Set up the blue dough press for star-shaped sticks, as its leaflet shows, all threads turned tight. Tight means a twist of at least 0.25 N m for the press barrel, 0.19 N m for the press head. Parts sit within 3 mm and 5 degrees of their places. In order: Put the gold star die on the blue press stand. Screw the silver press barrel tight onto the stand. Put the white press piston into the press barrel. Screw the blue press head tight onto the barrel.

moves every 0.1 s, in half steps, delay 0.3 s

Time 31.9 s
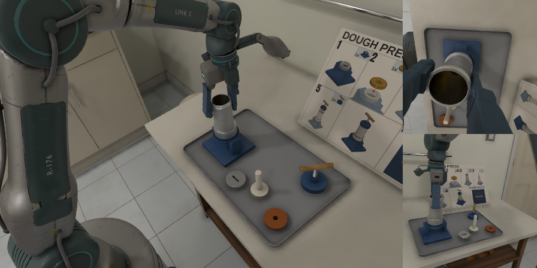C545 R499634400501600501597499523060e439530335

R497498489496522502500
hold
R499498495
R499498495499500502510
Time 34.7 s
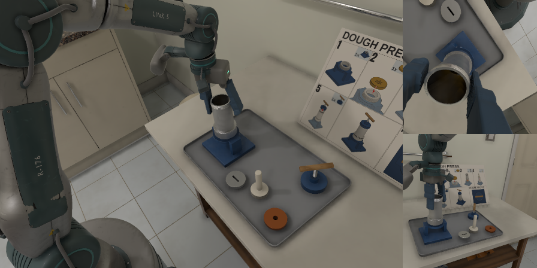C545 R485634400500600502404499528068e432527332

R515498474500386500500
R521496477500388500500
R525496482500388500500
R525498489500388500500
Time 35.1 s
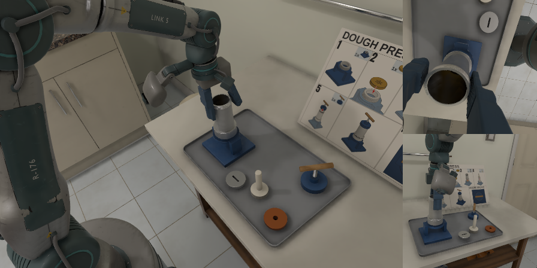C545 R486634394499600501417499445068e431526329

R526498499500388500500
R525498506501392498500
R516498505501422498500
R508498502501458498500
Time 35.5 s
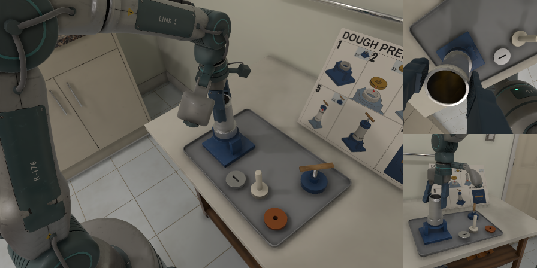C545 R492634390499600500487499401068e434526329

R503496499501480498500
R501496498500492500460
R501496498500498500460
R498498499500500500460
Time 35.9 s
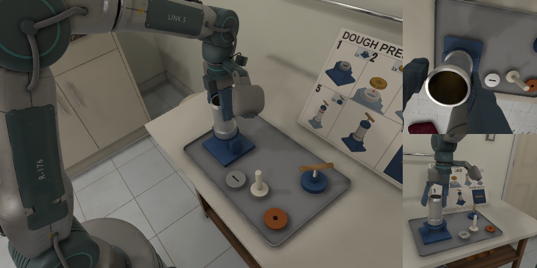C545 R496634391499600499545500411068e436528331

hold
hold
hold
hold
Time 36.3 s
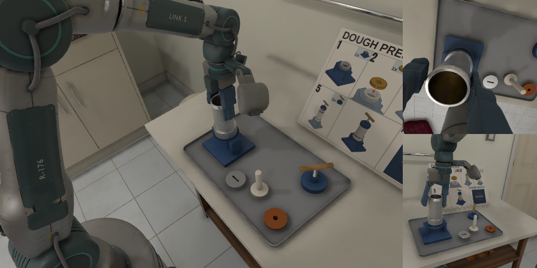C545 R496634391499600499549499413068e436528331

R499498497501500498490
R498498496501508498490
R488498493498548499490
R477498491498592499500
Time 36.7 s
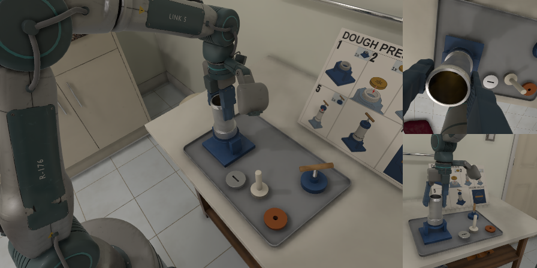C545 R496634391499600499549500413060e436528331

R473498495498612499500
R471498501498614499500
R473498507498616499500
R474498512497616501500
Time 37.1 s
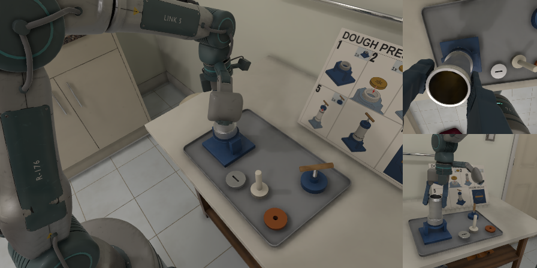C545 R493634391499600500503500400060e435527330

R480498518497614501500
R485498521497614501500
R490498524497614501500
R496498526499614502500
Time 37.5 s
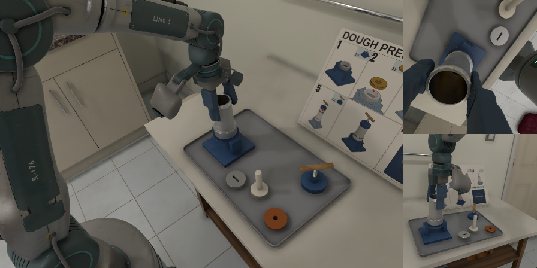C545 R487634393500600501425500434060e432526329

R502498527499616502500
R508498526499616502500
R514498523500614500500
R519498519500614500500
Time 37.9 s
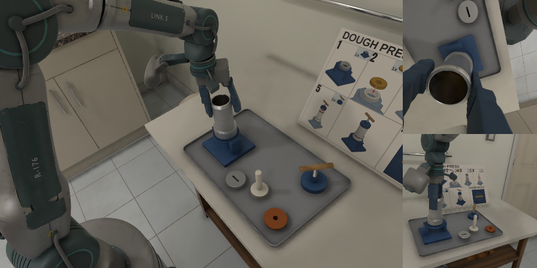C545 R486634399500600501401500515060e432527331

R524498514500614500500
R527498509500614500500
R528498503498614499500
R530498497498616499500
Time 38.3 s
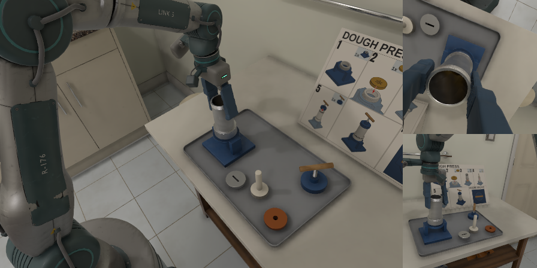C545 R489634403500600501449499586060e434529335

R530498490498616499500
R526498483498614499500
R522498478497614501500
R518498474497614501500
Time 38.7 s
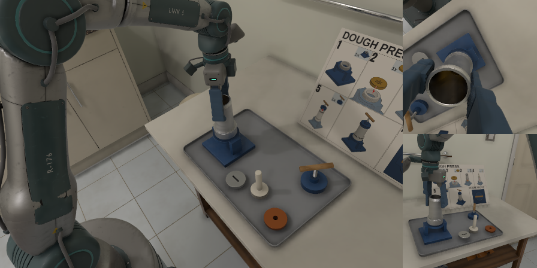C545 R495635404501600501534499594060e437530337

R511498469497614501500
R505498468497616501500
R498498468497616501500
R494498471496606502500
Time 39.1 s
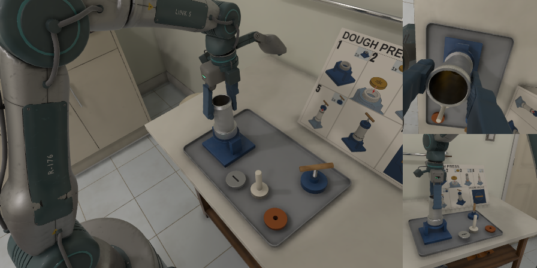C545 R499635400501600501594499534060e439530336

R494498480496566502500
hold
hold
R498498496499500502500
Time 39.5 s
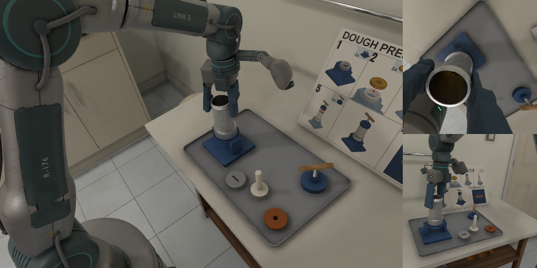C545 R499635395501600500589499455060e438529333

hold
hold
R499498497499498502510
R499498497499498502508
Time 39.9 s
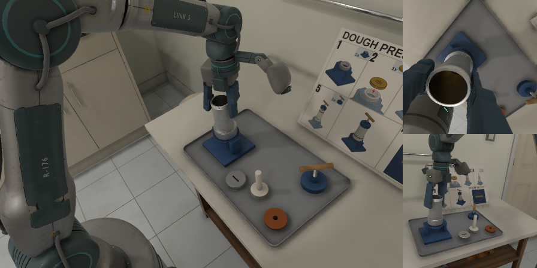C545 R499635394501600499587499451060e438529333

hold
hold
R500496500500492500500
R504496509502452501500
R508496519502410501500
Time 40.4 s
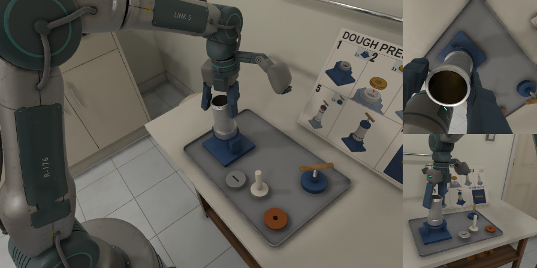C545 R499635394500600499588499452068e438529333

R506498525502392501500
R498498527503388499500
R489496526503388499500
R484496523502388501500
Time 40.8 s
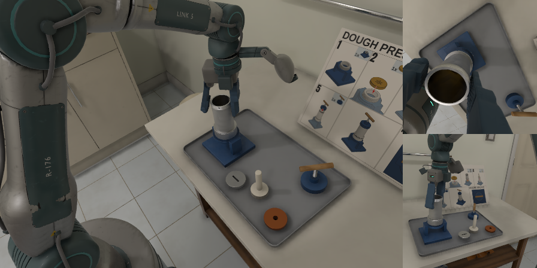C545 R500635396500600499597500475068e439530335

R480498518502388501500
R475498515502390501500
R472496509502390501500
R472496504502388501500
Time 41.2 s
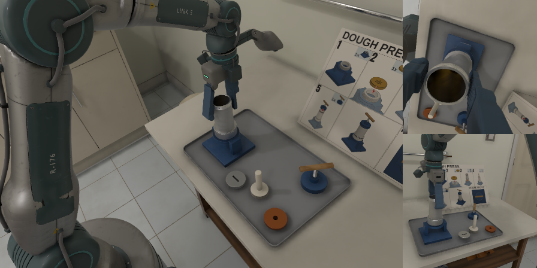C545 R499635402501600499577500564068e440531338

R473498495503388502500
R474498489503396502500
R481496489502426501500
R487496490499458502500
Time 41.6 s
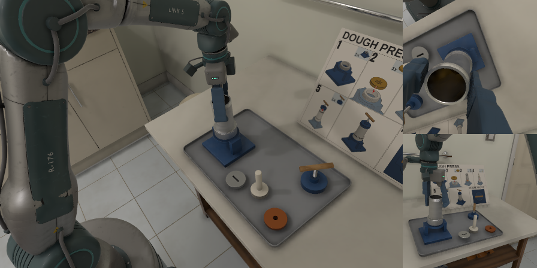C545 R494635405501600500513500599068e437530338

R494498494499480502500
R496498495500490500460
R498498496500496500460
R498498496500500500460
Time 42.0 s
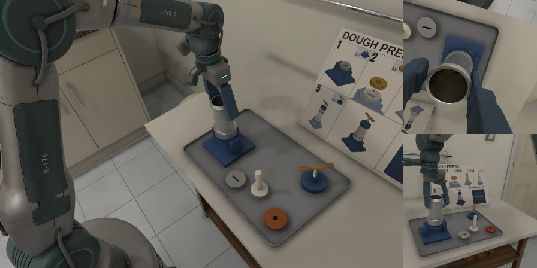C545 R489635404500600501447499585068e435529336

hold
R499496497502502501490
R499496497502500501490
R501498498500508500490
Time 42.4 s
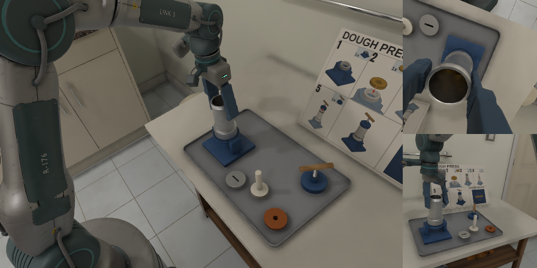C545 R489635403500600501443500582061e435529336

R511498502500550500500
R520498505500594500500
R525498501500614500500
R527498498498618499500
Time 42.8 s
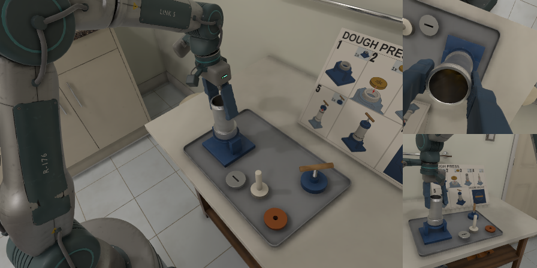C545 R489635403500600501443500582060e435529336

R525498489498616499500
R523498486498616499500
R520498479498616499500
R514498476498612499500
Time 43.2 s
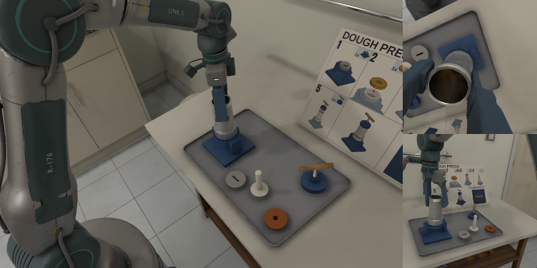C545 R494635404500600501521499598060e438530337

R509498477497594501500
R504498481497572501500
R501498487497552501500
R501498491497536501500
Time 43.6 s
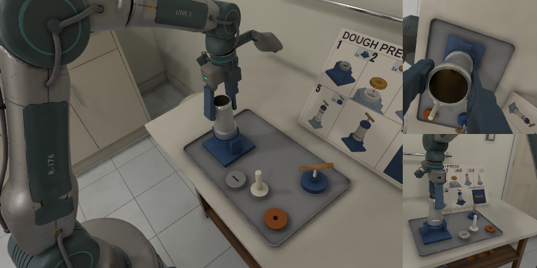C545 R499635401501600501588499547060e439530336

R499498495497518501500
R499496497497506501500
hold
hold
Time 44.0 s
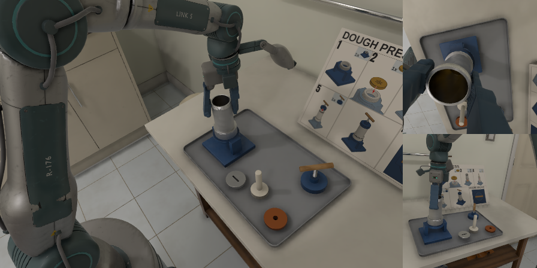C545 R500635398501600501600499506060e439530335

R498496499497500501510
R498496499497500501508
hold
hold
R499498497
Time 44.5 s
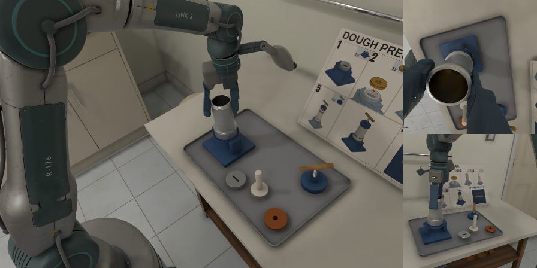C545 R500635398501600501600499503060e439530335

R499498497
R499484497
R501460498
R501440498
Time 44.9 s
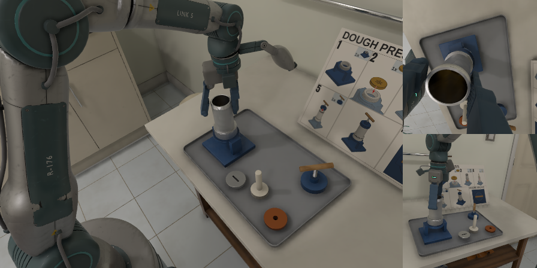C545 R500635398501600500600499503068e439530335

R501432498
R499444497
R499472497
hold
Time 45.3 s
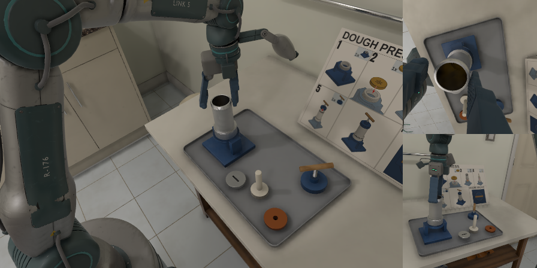C545 R500626398501600500600499503068e438529333

hold
hold
R499482486501482498497
R503470472505460496492
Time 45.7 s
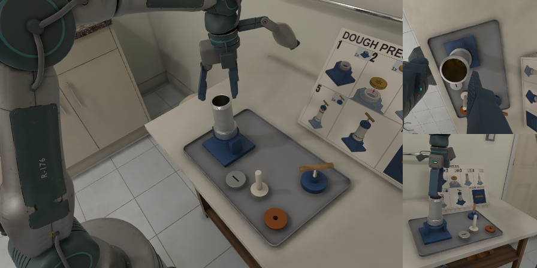C545 R500621398501600499600499503068e437528332

R506482452508432491500
R509506438508408486494
R512522430506398483500
R513526428504396481495
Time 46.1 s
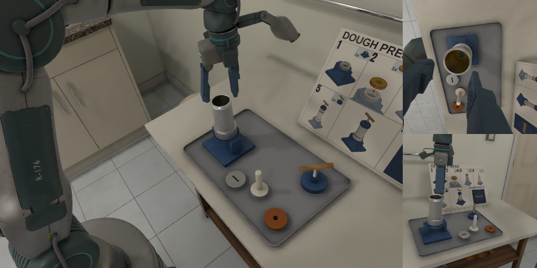C545 R501618394503600502597497524060e435527329

R512528430502396478500
R512528430499396474494
R512526430495398474500
R511526432491402472494
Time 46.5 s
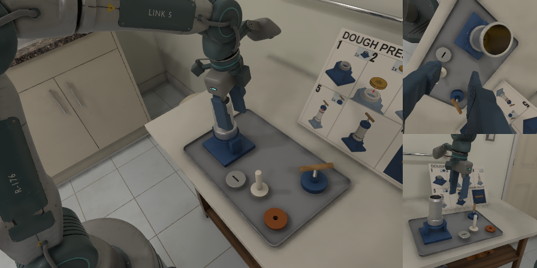C545 R504623379512599511552484584049e428523318

R511530435490408470500
R509532438490414470500
R509536450489432475500
R506544466491456483500
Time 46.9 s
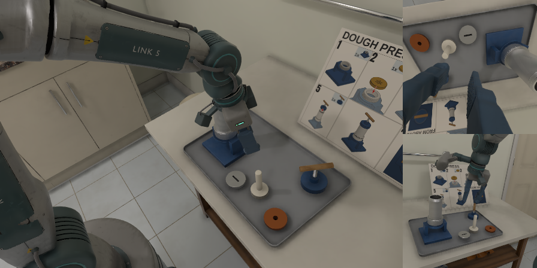C545 R507629364521596519476486596037e422520310

R501536482495478490500
R500516493498492496500
hold
hold
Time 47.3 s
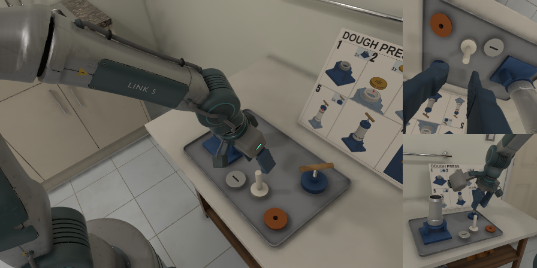C545 R509638355527593524436499577037e421520308

hold
hold
hold
R497498501
hold
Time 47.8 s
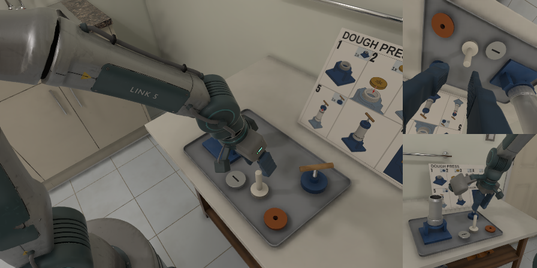C545 R509639355527593524435500576037e422520308

R497498501
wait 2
R505514503
R511532509
R513542510
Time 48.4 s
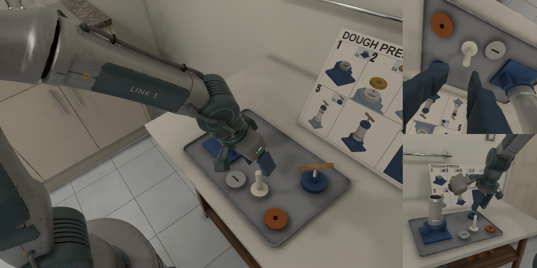C545 R508639355527593524435500576037e422520308

R510542506
R504538500
R502530497
R500516496
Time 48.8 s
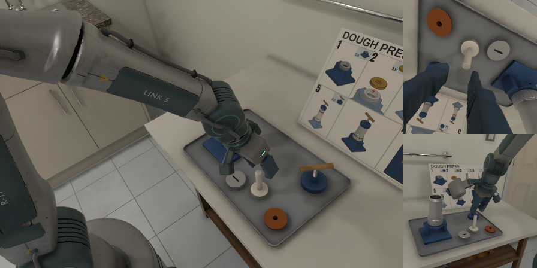C545 R511645357527593524435500576037e428522311

hold
R498498499
hold
R500498500500500500463
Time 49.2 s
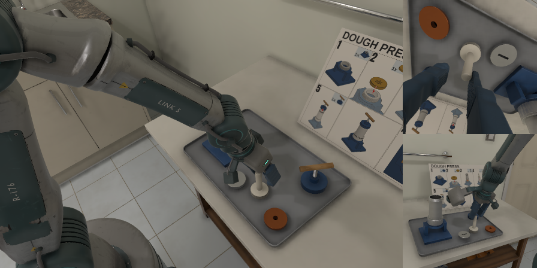C545 R512652356527593524435500576037e434523314

hold
hold
hold
hold
hold
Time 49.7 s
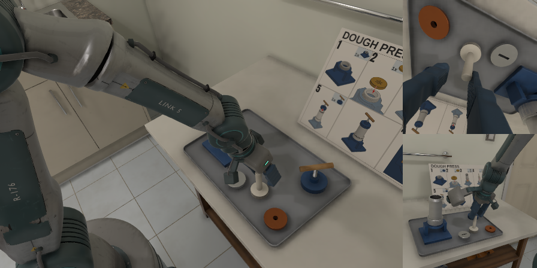C545 R512653357527593524435500576034e434523314

hold
hold
R499472497
R498442499
R495416501
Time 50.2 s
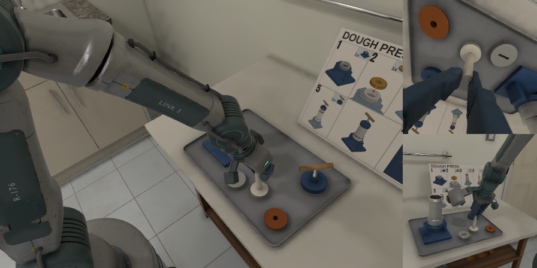C545 R512652357527593524435500576015e434523314

R493404508
R492400521500498500500
R488404535500496500500
R483410548499496502500
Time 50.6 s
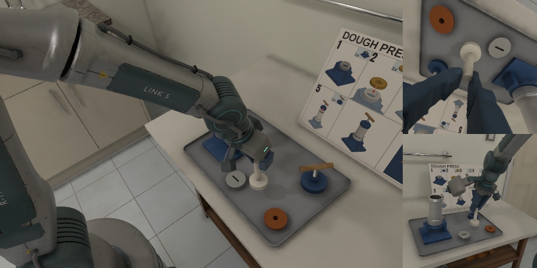C545 R511639357527593524435500576015e427521310

R478418559501496503500
R475426569502494501500
R473432575502494501500
R471436578502496501500
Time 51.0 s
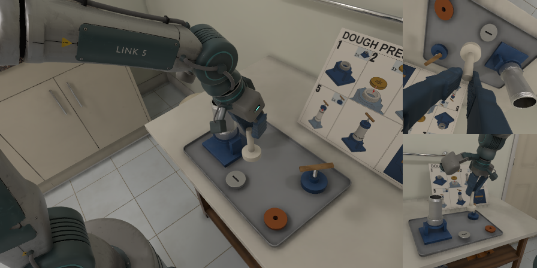C545 R509619366526594524433500574015e417520307

R471438578502496501500
R471442578503496502500
R472452574503496502500
R479478558
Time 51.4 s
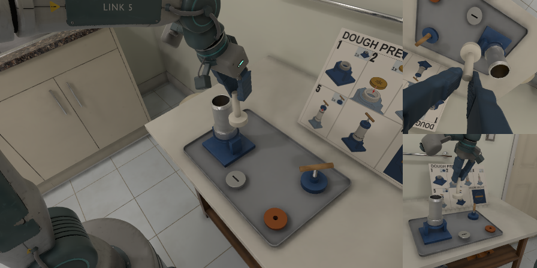C545 R503605382525594525431499572015e416520308

R486502536502498501500
R492510516
hold
hold
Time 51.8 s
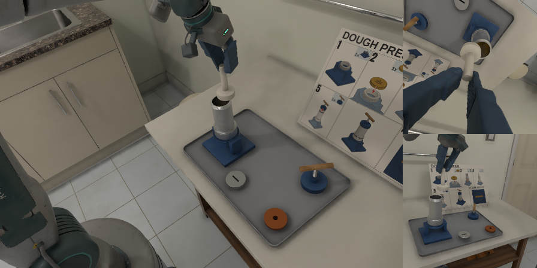C545 R498598397524594526429498571015e418520312

hold
hold
hold
hold
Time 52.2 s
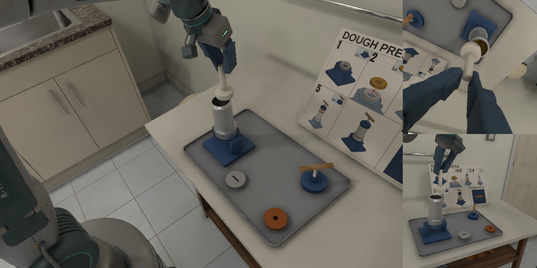C545 R498599399523594527429497570015e419520313

R499496495
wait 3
R489506510
R480516518
R481524516498500499500
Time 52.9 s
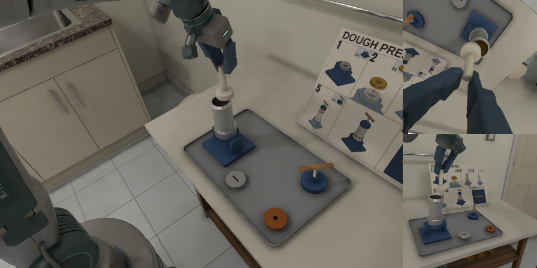C545 R498599398523594527429497570015e418520313

R488524509
R493522503
R498520499
R499526497
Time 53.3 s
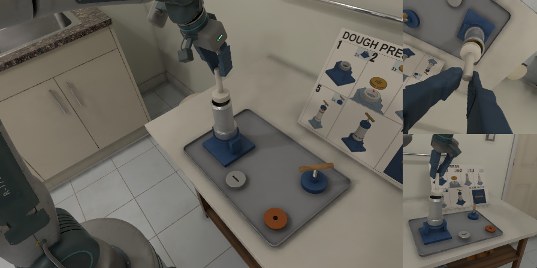C545 R495603402523594526429498570015e419520314

R499538497
R499544497
R499544497
R499544497
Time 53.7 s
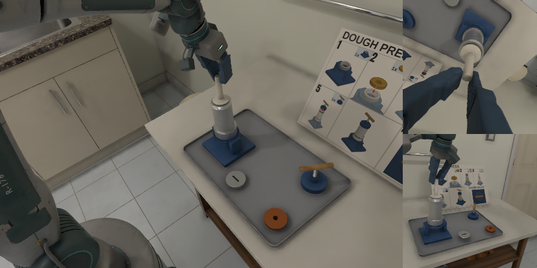C545 R495610402523594526429498570015e420521316

R499540497
R498526499
R499512497
R499504497
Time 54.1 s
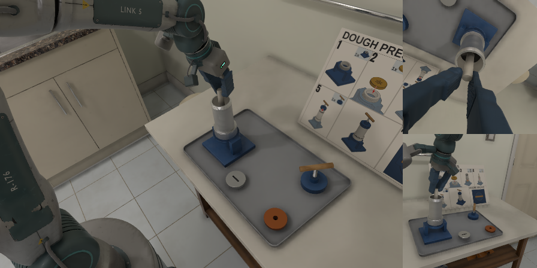C545 R495620402523594526429498570015e422522318

hold
hold
hold
R498496499500500500510
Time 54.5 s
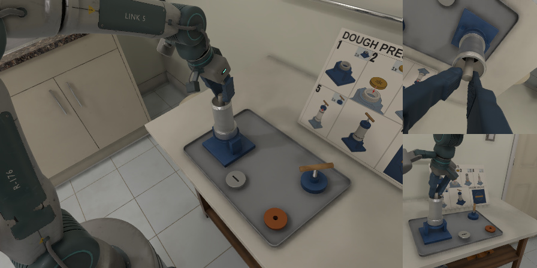C545 R495623402523594526429498570015e423522320

R498496499500500500506
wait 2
R498486496
R495466497
R495446497
